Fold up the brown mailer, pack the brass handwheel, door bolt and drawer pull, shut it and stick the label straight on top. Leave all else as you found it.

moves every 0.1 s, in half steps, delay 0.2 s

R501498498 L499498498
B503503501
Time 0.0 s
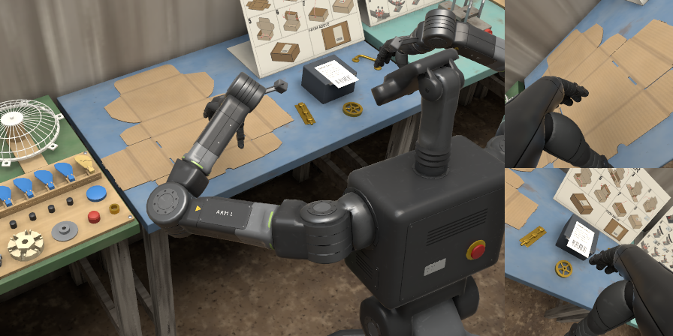C544 R595752592500600500456500590096t515488623i521606624m504606625r487607622l472604602e678735569 L492775561500600500544500410096t515512623i521394624m504394625r487393622l472396602e464760479

B512510505
R496498499 B523519510
B532528515
B539534518
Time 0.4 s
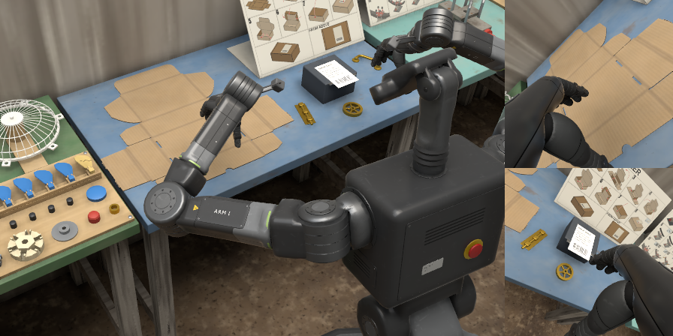C544 R588752594499600500455500589096t515488623i521606624m504606625r487607622l472604602e670735573 L486774562499600500545500411096t515512623i521394624m504394625r487393622l472396602e458760479

B543538520
B545539520
B542536519
B536531516
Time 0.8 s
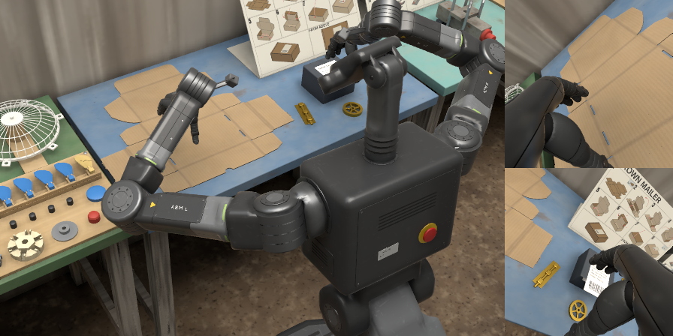C544 R560752602500600500450500587096t515488623i521606624m504606625r487607622l472604602e648735583 L459775565500600500550500413096t515512623i521394624m504394625r487393622l472396602e441760480

L507494496 B529525513
B519516509
B507507504
hold
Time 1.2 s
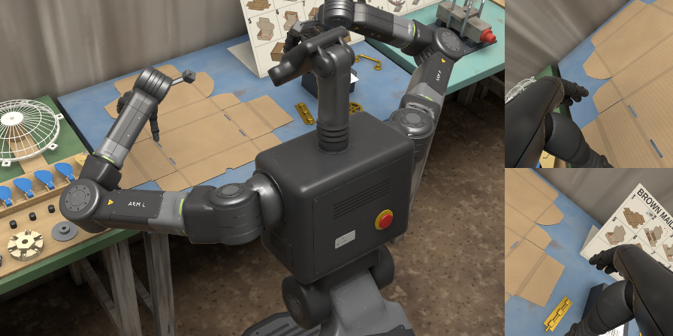C544 R533752607501600500446501584096t515488623i521606624m504606625r487607622l472604602e620735595 L435775566501600500554499416096t515512623i521394624m504394625r487393622l472396602e418760480

hold
hold
hold
hold
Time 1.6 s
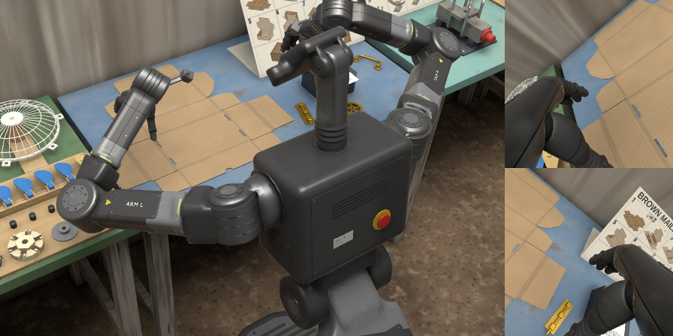C544 R535752607500600500446500584096t515488623i521606624m504606625r487607622l472604602e620735595 L437774565500600500554500416096t515512623i521394624m504394625r487393622l472396602e418760480

hold
hold
hold
hold
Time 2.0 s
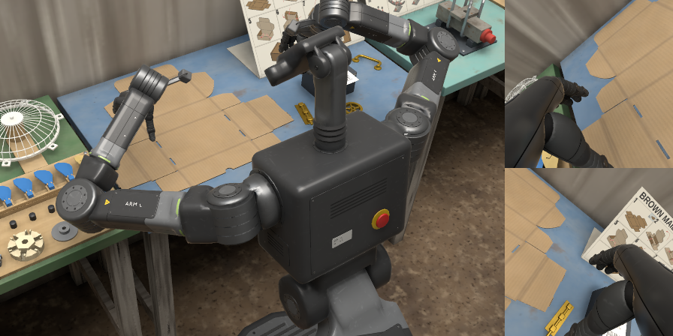C544 R534752607500600500446500584096t515488623i521606624m504606625r487607622l472604602e620735595 L436775566500600500554500416096t515512623i521394624m504394625r487393622l472396602e418760480

hold
Lm500501500
Li498500500m500515500r500508501l500501501
Li496500500m500547485r500538496l502520507
Li495500500m501554465r502562471l505552498
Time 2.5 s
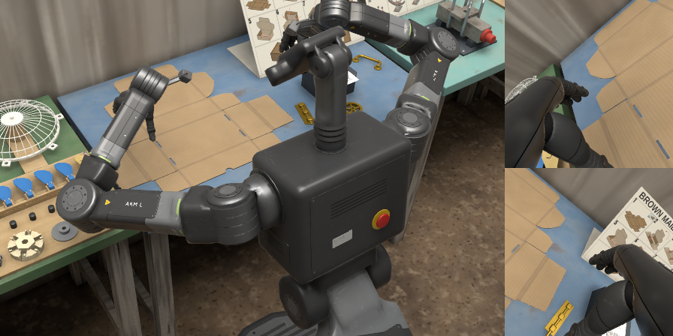C544 R534752607500600500446500584096t515488623i521606624m504606625r487607622l472604602e620735595 L436775566500600500554500416096t515512623i521394624m504399625r488395622l472396602e418760480

Lm502539454r502551451l507561471
Li498500500m502515466r503523453l505538452
Ll502511465
Ll500499484
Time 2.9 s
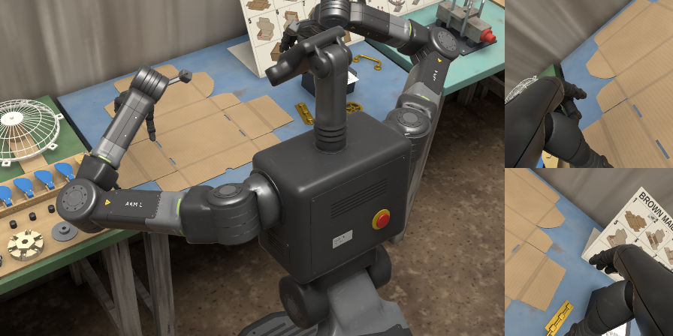C544 R534752607500600500446500584096t515488623i521606624m504606625r487607622l472604602e620735595 L436775566500600500554500416072t515512623i516396624m506455579r490460575l479462576e418760480

Lr500500498
Rm500499500 Lr500500499
Ri498500500m500485500r500492501l500499501 Ll500500499
Ri496500500m500453485r500462496l502480507
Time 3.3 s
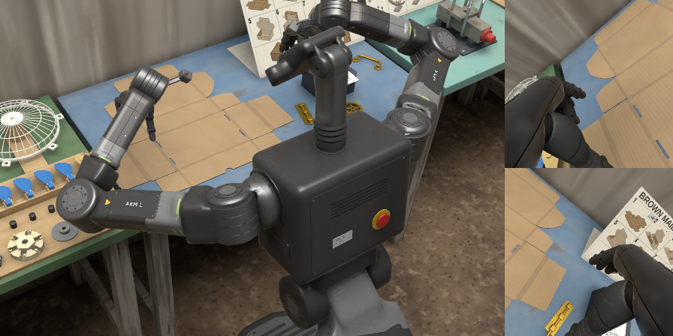C544 R534752607500600500446500584096t515488623i521606624m504606625r487607622l472604602e620735595 L436775566500600500554500416072t515512623i515394624m506456574r490460567l479461561e418760480

Ri495500500m501446465r502438471l505448498
Rm502461454r503449450l507439471
Ri498500500m502484466r503477453l505462452
Rl502489465
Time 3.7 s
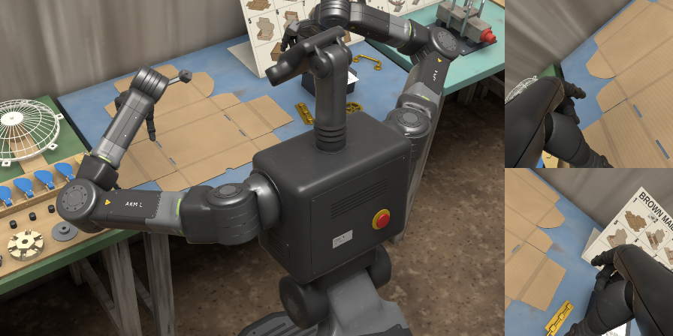C544 R534752607500600500446500584076t515488623i517605624m505552599r488551603l475562606e620735595 L436775566500600500554500416072t515512623i515394624m506456574r490460566l478461560e418760480

Rr500500492l500501484
Rm500500499
Rr500500499
R498500494498500501500l500500499
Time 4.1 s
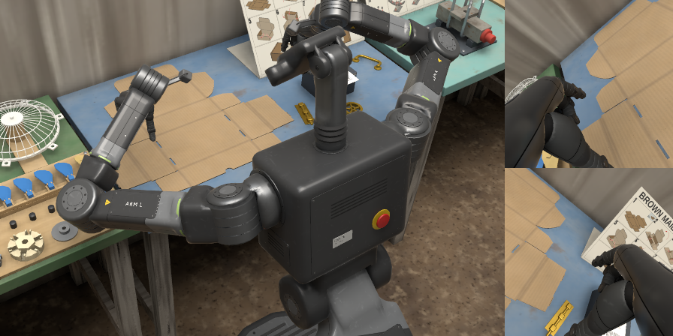C544 R534752607500600500446500584072t515488623i515606624m506543575r490540567l479539561e620735595 L436775566500600500554500416072t515512623i515394624m506456574r490460566l478461560e418760480

R493502489493500504500
R488506485489500507500
R484508479484500509500e502500499
R480512472478500510500e502498499
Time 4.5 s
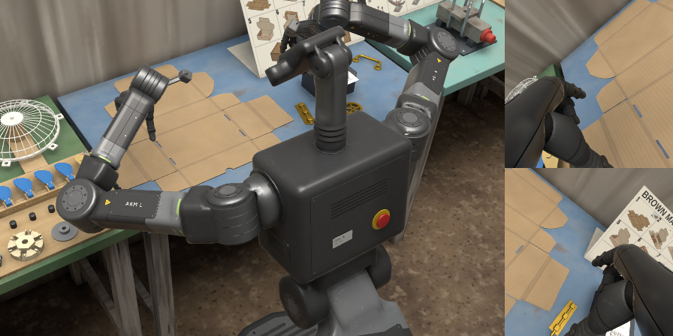C544 R533753606498600495446503584072t515488623i515606624m506543574r490540566l478539560e619736595 L436775566500600500554500416072t515512623i515394624m506456574r490460566l478461560e418760480

R476512467473502514500e502500499
R473512462467502515500e500504500
R469510457461504517500e500504500
R466508451455506518500e500504500
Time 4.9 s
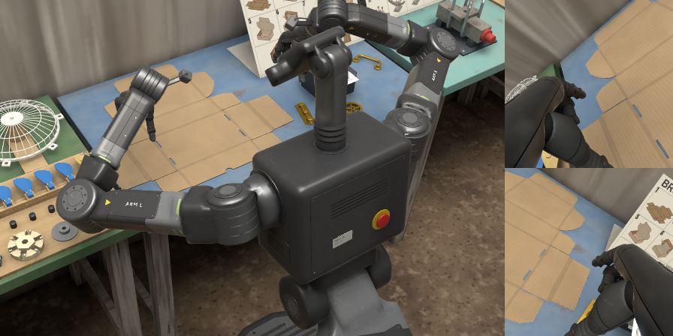C544 R528755600490597480446512583072t515488623i515606624m506543574r490540566l478539560e620736595 L436775566500600500554500416072t515512623i515394624m506456574r490460566l478461560e418760480

R462502446450510520500e498502501
R462494444444512522500e502504499
R460488445437516521500e502506499
R459478447429520521500e502506499
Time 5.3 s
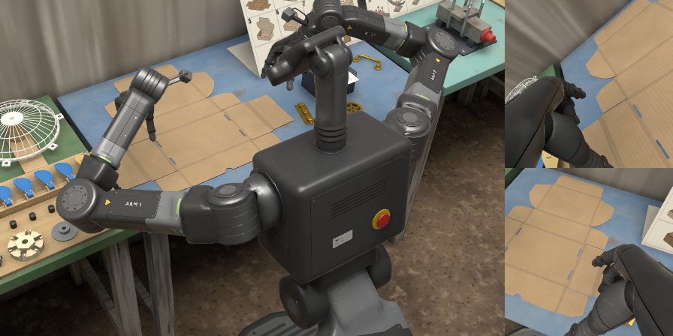C544 R520756588475583450447532579072t515488623i515606624m506543574r490540566l478539560e619736595 L436775566500600500554500416072t515512623i515394624m506456574r490460566l478461560e418760480

R458468451422526519500e502506499
R457460464417530516500e500506500
R456450477411534514500e502508499
R457446495406538511500e502508499
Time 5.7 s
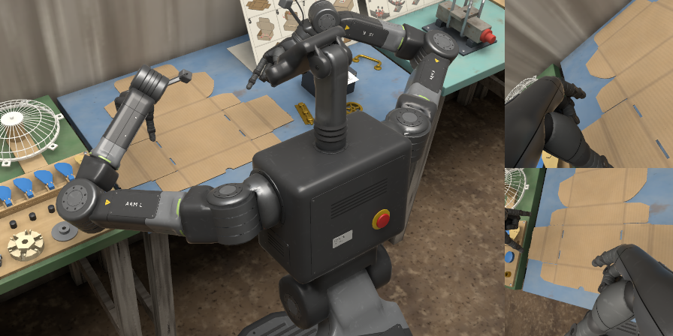C544 R509750577454543422452562562072t515488623i515606624m506543574r490540566l478539560e620737595 L436775566500600500554500416072t515512623i515394624m506456574r490460566l478461560e418760480

R457442516399542509500e502508499
R462444535396542508500e504508499
R473444547398540505500e510506497
R487446549401536502500e513502494
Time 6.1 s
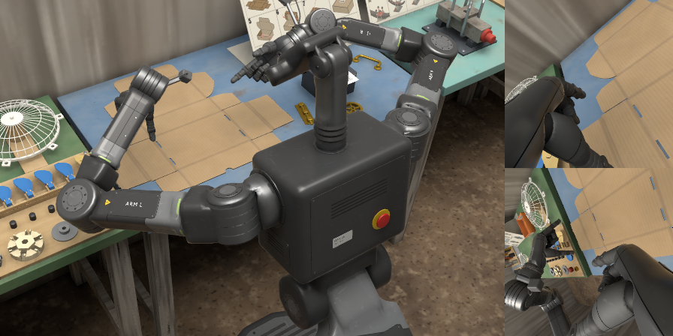C544 R498735580428476435457589513072t515488623i515606624m506543574r490540566l478539560e620739595 L436775566500600500554500416072t515512623i515394624m506456574r490460566l478461560e418760480

R495448551401532500500e517500493
R503454555400528498500e519500493
R507466562400526498500e517500493
R511478570398528497500e518498491
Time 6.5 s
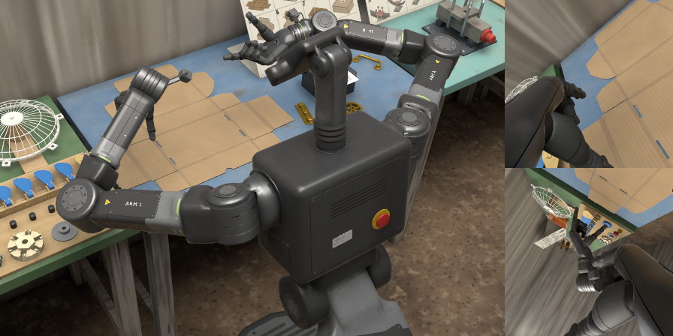C544 R496724591419446478454582467072t515488623i515606624m506543574r490540566l478539560e622739594 L436775566500600500554500416072t515512623i515394624m506456574r490460566l478461560e418760480

R512494575397528495500e518500491
R510508582398528497500e509502495
R498522598400532498500e491506505
R485536610404534497500e473510514
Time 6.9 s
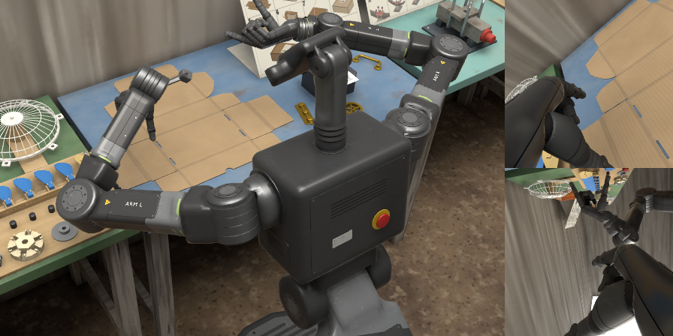C544 R498722612421457542442534426072t515488623i515606624m506543574r490540566l478539560e627738592 L436775566500600500554500416072t515512623i515394624m506456574r490460566l478461560e418760480

R476550608408534496500e459514517
R475566598407534494500e453516519
R479580581409532492500e453516517
R480594562408528490500e453520517
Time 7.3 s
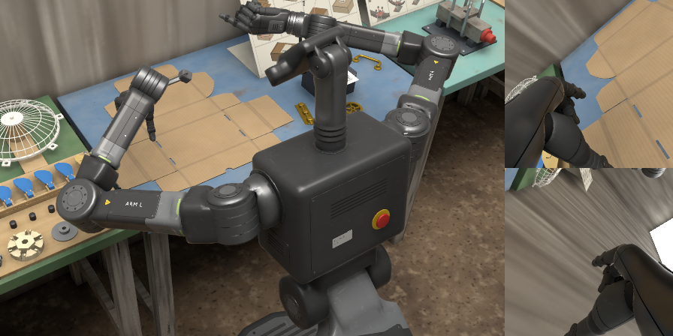C544 R496732634433495574426491433072t515488623i515606624m506543574r490540566l478539560e622740594 L436775566500600500554500416072t515512623i515394624m506456574r490460566l478461560e418760480

R482594540409524487500e452518515
R482598519411520487500e454520513
R484590502417518483500e453518511
R492576492431514475500e453514509
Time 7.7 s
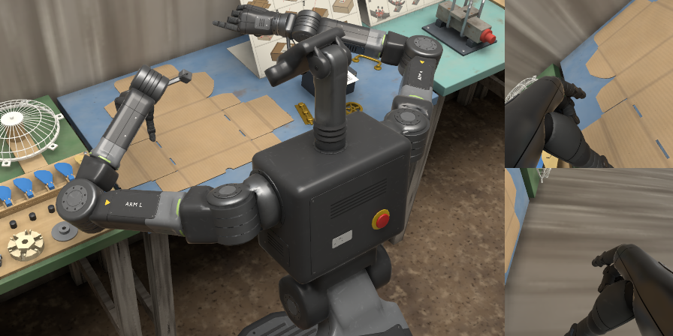C544 R493755646450550570414462466072t515488623i515606624m506543574r490540566l478539560e613743597 L436775566500600500554500416072t515512623i515394624m506456574r490460566l478461560e418760480

R503552489454506469500e458506507
R511528487470498467500e464500506
R513518480476490467500e464500506
R513512473478484471500e466500503
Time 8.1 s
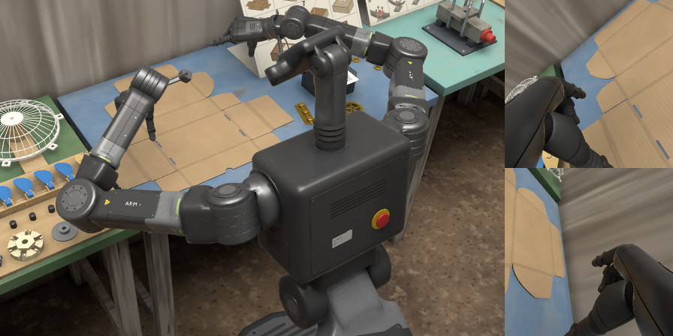C544 R492771644467584544406468490072t515488623i515606624m506543574r490540566l478539560e604746599 L436775566500600500554500416072t515512623i515394624m506456574r490460566l478461560e418760480

R516506467479482475500e469500502
R517502462479480477500e471500502
R514500461480478481500e472502504
R513494463481478484500e474500503
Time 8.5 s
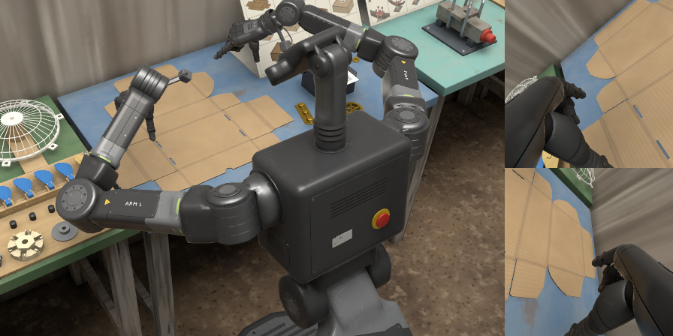C544 R496774637481595526403485483072t515488623i515606624m506543574r490540566l478539560e598745600 L436775566500600500554500416072t515512623i515394624m506456574r490460566l478461560e418760480

R513490463482478486500e475500501
R513488465485478490500
R514490467485480492500
R513490472488482493500
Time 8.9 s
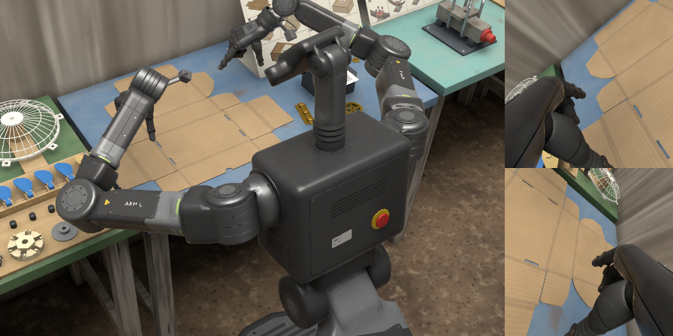C544 R499773628490599508406493467072t515488623i515606624m506543574r490540566l478539560e592745601 L436775566500600500554500416072t515512623i515394624m506456574r490460566l478461560e418760480

R510488476490484494500
R509490481491486496500
R508492485493490498500
R505494488495494497500
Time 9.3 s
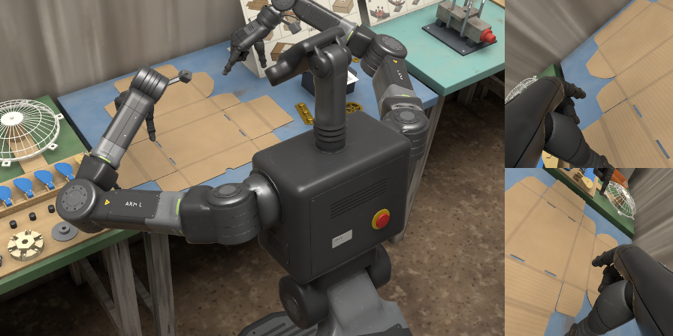C544 R501771623493600500410493457072t515488623i515606624m506543574r490540566l478539560e590745601 L436775566500600500554500416072t515512623i515394624m506456574r490460566l478461560e418760480

R502494493498496499500
hold
hold
hold
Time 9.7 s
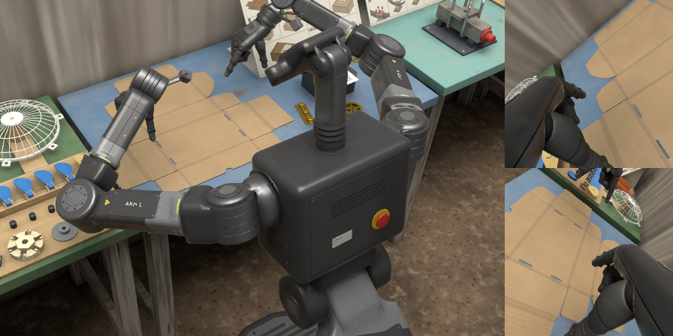C544 R502771621494600497412493453072t515488623i515606624m506543574r490540566l478539560e589745601 L436775566500600500554500416072t515512623i515394624m506456574r490460566l478461560e418760480

hold
hold
R503496497
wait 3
R479528520500498500500t500504501i500497501 L492500510502514499500t500496501i500503501
R455560541500494500500t500509502i500491502 L485504521502528499500t500491502i500509502
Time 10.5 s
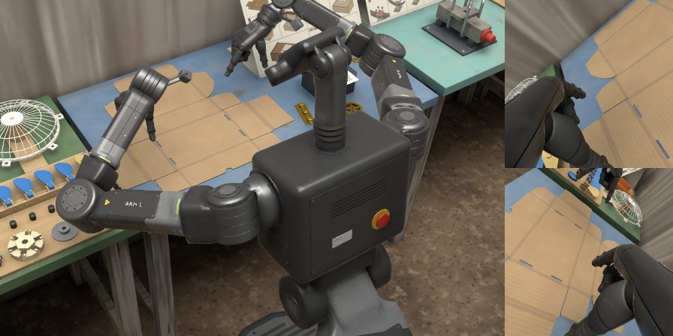C544 R502770621494600497412493453072t515488623i515606624m506543574r490540566l478539560e589745601 L436775566500600500554500416072t515512623i515394624m506456574r490460566l478461560e418760480

R451586542500492500500t500512501i500489501 L480508526502536499500t500488501i500511501
R464592535500492500500t500512500i500488499 L482506526502536499500t500488500i500512499
R480598524502492501500t500510495i500489492 L484504523502536499500t500490495i500511492
R491596513502492501500t500510489i500487485 L485506523504536501500t500490489i500512485
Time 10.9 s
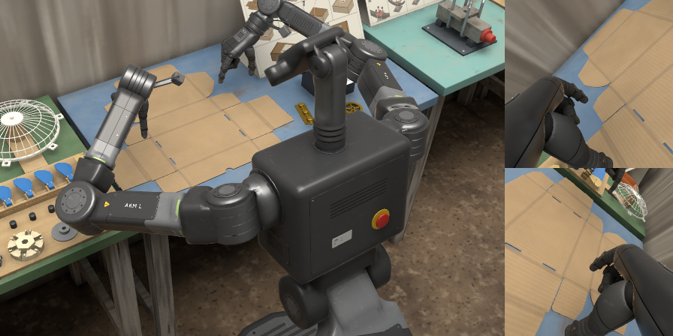C544 R494784629494600496414493450055t515499625i515594625m506543574r490540566l478539560e578748600 L433776570501600500536500407055t515501625i515406625m506456574r490460566l478461560e418760479

R499562504t501511484i501489485 L485508523504534501500t501489484i501511485
Rt501509487i500497493 L485508523502534499500t501491487i500503493
Rt500504493i500497497 L485510521502536499500i501503497
Rt499500500i500500499 L485512521504536499500t499500500i500501500
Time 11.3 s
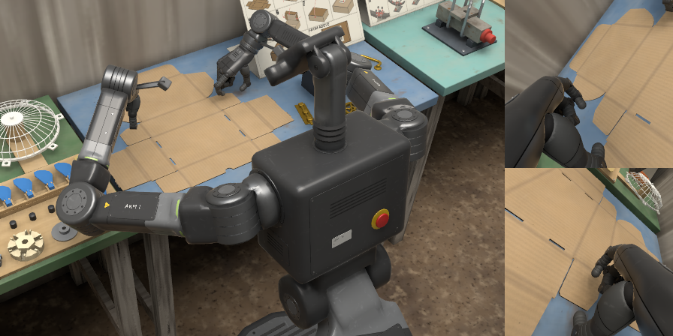C544 R492800632494600496416493446032t516514611i516578609m506543574r490540566l478539560e569755597 L429778576501600502511502401032t516486611i516422609m506456574r490460566l478461560e418761479

Rt500507498i501492496m500500498r500500498l501500498 L486514518504536499500t500493498i501509496m500500498r500500498l501500498
Rt500502499i500498499m500500499r499500500l501500500 L486514518502536499500t500498499i500499500m500501500r499500500l501500500
Rt500503499i501495499m500500499r500500499l500500499 L486514518502534501500t501492497i501505498m500501499r500500499l500500499
Rt500498500i500502501m500500501r500500501l500500501 L488514518502534501500t500502500i500498501m500500501r500500501l500500501
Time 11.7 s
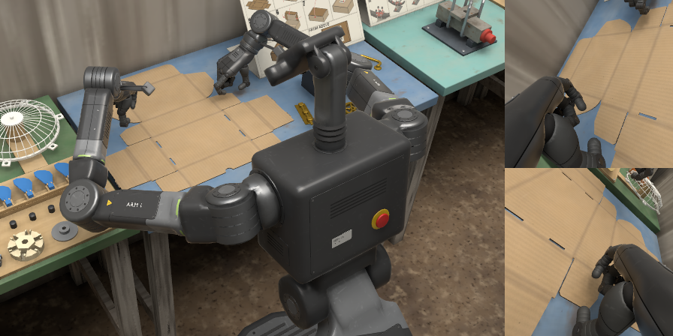C544 R492800632494600496416493446024t516520607i517573607m506543573r490540565l479539559e569755597 L426781580503600503485503401024t516480607i517427607m506456573r490460565l479461559e419762483

L487518514502536499500
L489520511502536499500
L491522511502536501500
L491524511502534501500
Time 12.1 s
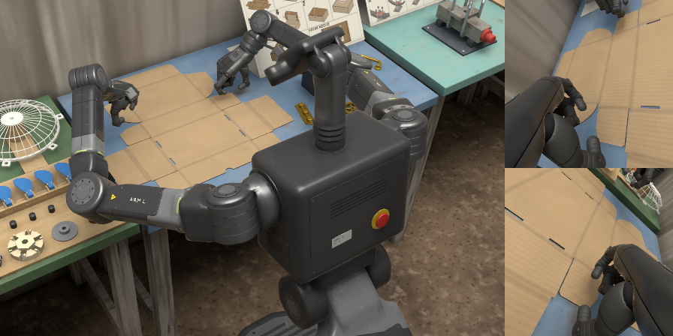C544 R492800632494600496416493446025t516518607i517574607m506543574r490540566l479539560e569755597 L423786584504600503457504410025t516481607i517425608m506456574r490460566l479461560e422763490

L491526506502536499500
L495528504502536499500
L498528501504536501500
L498530499502536501500
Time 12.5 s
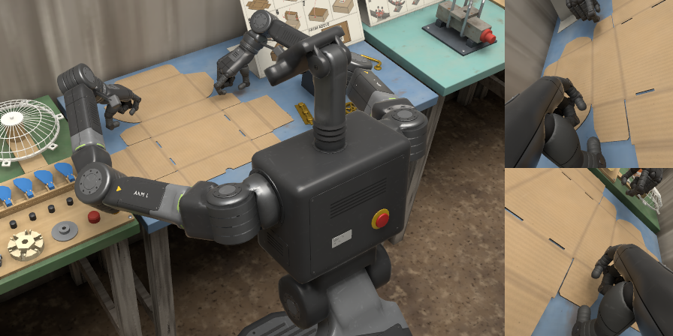C544 R492800632494600496416493446026t516518607i517575607m506543574r490540566l479539560e569755597 L421791586505600504438506422026t516481607i517425608m506456574r490460566l479461560e425762496

L499530496502534499500
L503530495502532499500
L505520495502522501500
R501498498 L503504497501508502500
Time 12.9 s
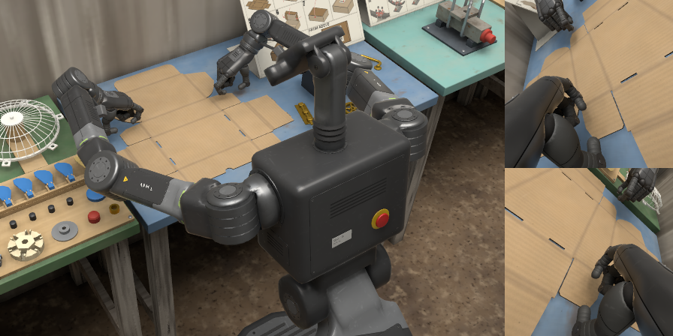C544 R492800632494600496416493446026t516518607i517575607m506543574r490540566l479539560e569755597 L420798586506600504420508441026t516481607i517425608m506456574r490460566l479461560e429760503

hold
hold
hold
hold
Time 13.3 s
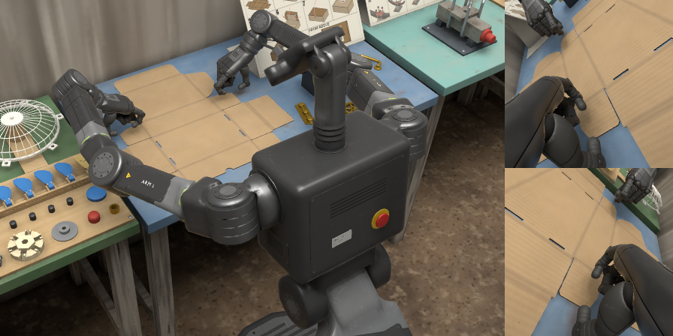C544 R492800632494600496416493446026t516518607i517575607m506543574r490540566l479539560e569755597 L420800586506600504416507446026t516481607i517425608m506456574r490460566l479461560e431760506

L503496497
hold
L503496495
hold
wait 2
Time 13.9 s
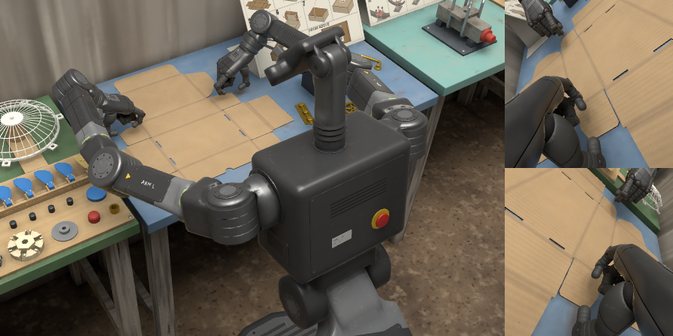C544 R492800632494600496416493446026t516518607i517575607m506543574r490540566l479539560e569755597 L421800586506600504416507446026t516481607i517425608m506456574r490460566l479461560e430760506

R503518495 L508518498
R504536491 L512538499
R502534493 L510536499
R501518496 L506518500
R501510496 L504510499
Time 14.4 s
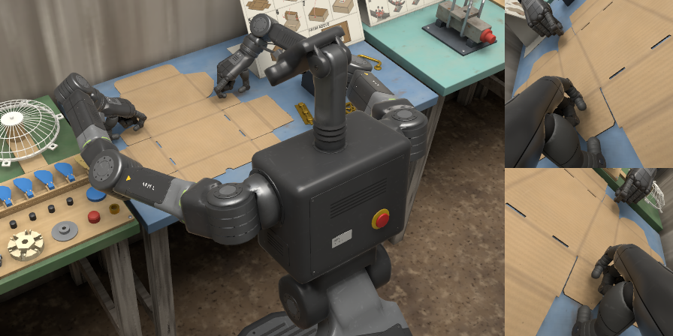C544 R492805631494600496416493446026t516518607i517575607m506543574r490540566l479539560e570758597 L422805585506600504416507446026t516481607i517425608m506456574r490460566l479461560e431763505

R501512496 L503512497
hold
Rt501500500i499501500
Li499499500
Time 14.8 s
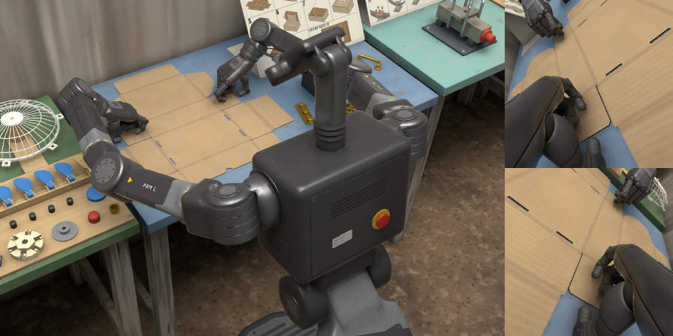C544 R492806631494600497416493446026t516518606i517575607m506543574r490540566l479539560e569758596 L422806586506600505416507446026t516481606i517425607m506456574r490460566l479461560e432763506

hold
hold
R498506494i499501501 L504506501
R496502493 L509500502
R491500490t501500500 L514498506
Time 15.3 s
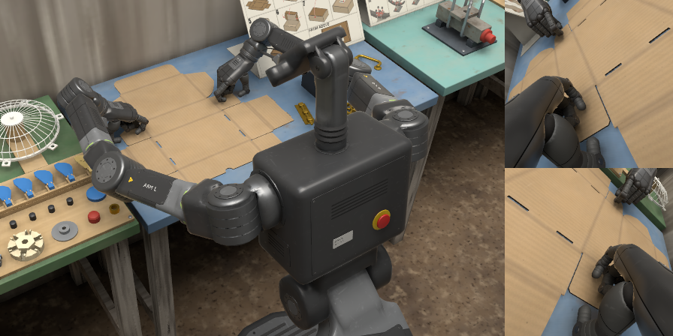C544 R492806631494600497416493446026t516518606i516575607m506543574r490540566l479539560e569758596 L422806586505600504416507446025t516481606i516425607m506456574r490460566l479461560e432763506

R489500489 L517500508
R498500499 L518500512
R509500510 L519500518
R514500519t500501500 L521500525
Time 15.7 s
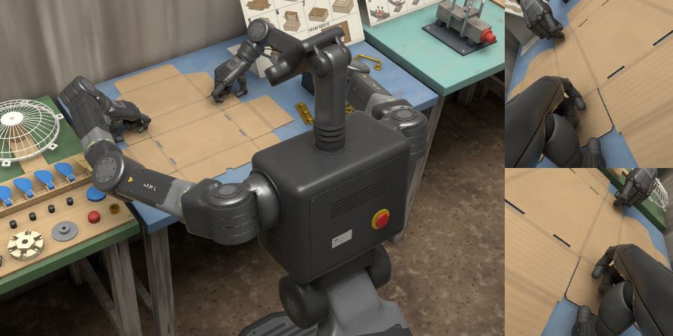C544 R490806630494600497416493446027t517518607i516575608m506543574r490540566l479539560e568758596 L424806587506600504416507446027t517483607i516424607m506456574r490460566l479461560e432764507

R512500520 L519498526
R505492509 L517490518
R498482499 L513480509t499498500
R494470491t499502500 L512470505t499497499
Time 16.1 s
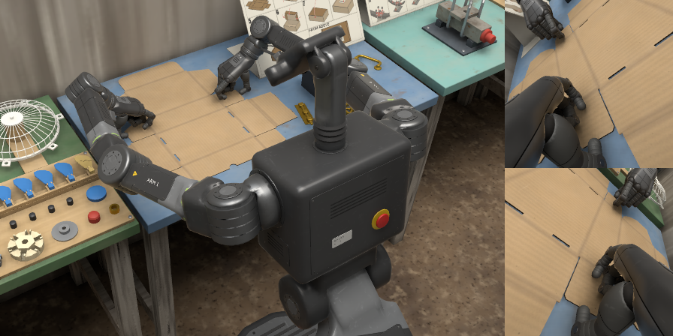C544 R493806634494600496416493446027t517518607i516576608m506543574r490540566l479539560e566757596 L427806591506600504416507446028t517483607i516424607m506456574r490460566l479461560e435762510

R491462488t499503499i500499500 L514464505e500478506
R488462485 L518462505t499496498e498480509
R483464484t499505498 L521464509t499495498
R481468482t499505497e485480500 L522468511t500495497
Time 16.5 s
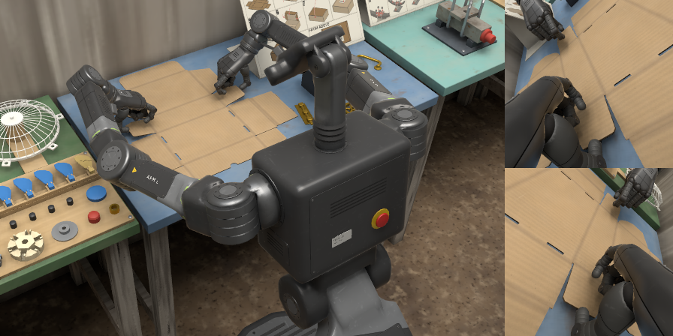C544 R492799634494600497416493446029t517516608i516575608m506543574r490540566l479539560e566754597 L428799593505600504416507446029t516484608i516424607m506456574r490460566l479461560e434759511

R478472481t499506497 L525472514t500495497
R483484484 L521484509t500495498
R491500490t500504498 L511500503t501497499
R501516498t500503499 L501516498
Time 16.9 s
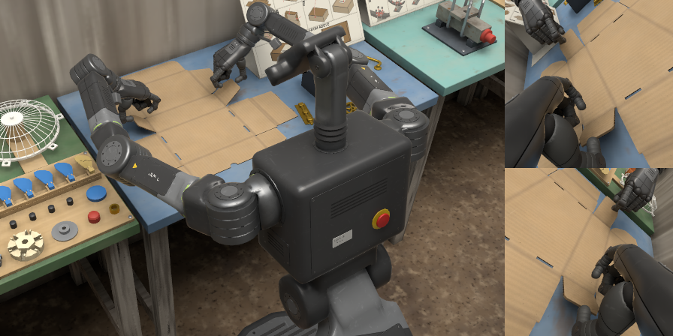C544 R489794632494600497416493446025t516519606i516575608m506543574r490540566l479539560e566751597 L431794594505600504416507445026t516481606i516424607m506456574r490460566l479461560e434757512

R509528502 L494526493t501498500
R511538503t500501500 L494536491t500499500
R509536502 L494536491499502498500
R512522505t499501500 L491522488
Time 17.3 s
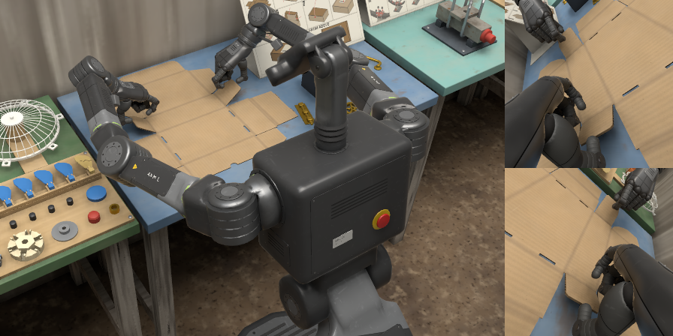C544 R491796633494600497416493446024t516520605i516575608m506543574r490540566l479539560e566752597 L429796593505600504416507445025t516481606i516424607m506456574r490460566l479461560e434757512

R522504506 L485502481
R547482504 L478480456
R571466495t500499501 L478466434t500501501
R583470486t500498501 L484470417t500502501
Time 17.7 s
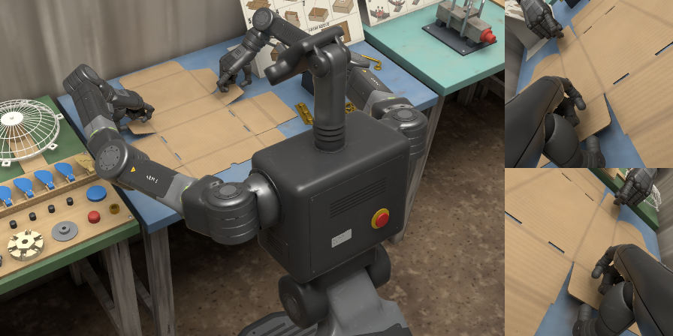C544 R495800635494600496416493446024t516521606i516575608m506543574r490540566l479539560e568754597 L425800590506600503416507446024t516479606i516424607m506456574r490460566l479461560e434759510

R587484478e600506508 L488484412
R586498474 L490498411e466522412
R585504470 L492506411
R580516468 L499516413
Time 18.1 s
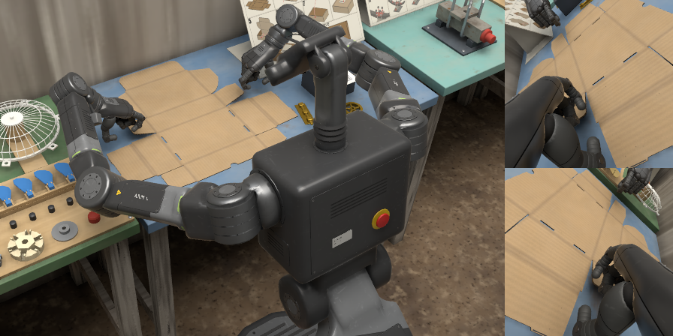C544 R512795632494600497416493446025t516519607i516575608m506543574r490540566l479539560e588755599 L421795574505600504416507446026t516481606i516424607m506456574r490460566l479461560e425764494

R570524468 L504524422
R542518478 L504518453
L501508481
hold
